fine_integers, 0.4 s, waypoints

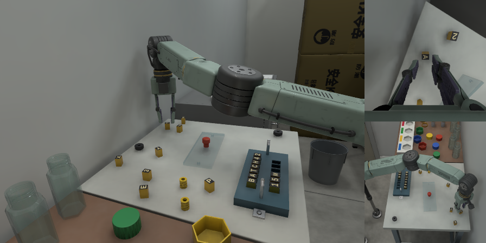R 879 39 53, 0 0 -100, -73 -68 0, 32. Base. Camera 319 585 332, 62 -70 -36, -76 -65 -5
87906,3873,5296,-28759,12580,34,3193,0,0,0

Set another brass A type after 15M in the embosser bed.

87908,3914,3324,-28761,12577,37,1493,25,-61,5
